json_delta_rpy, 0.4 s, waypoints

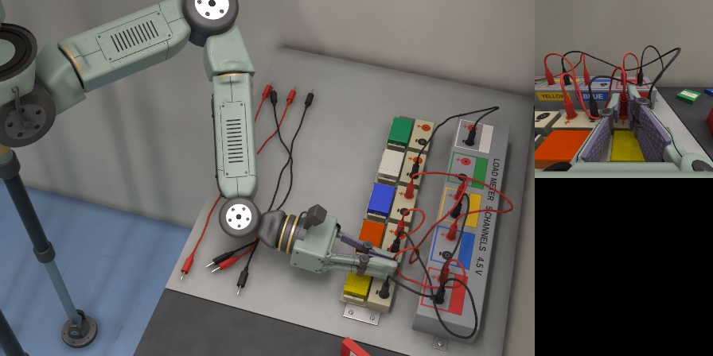R 820 -206 61, 94 -32 -9, -32 -95 0, 10. Base. Camera 621 -873 1084, 1 64 -77, 100 -2 -1

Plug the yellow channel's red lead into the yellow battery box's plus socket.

{"arm": {"position": {"x": 0.8, "y": -0.1, "z": -16.8}, "rotation": {"roll": -0.1, "pitch": 0.0, "yaw": 0.0}, "grip": 0.00}, "base": {"forward": 0.1, "left": 0.0, "turn_left": 0.0}}
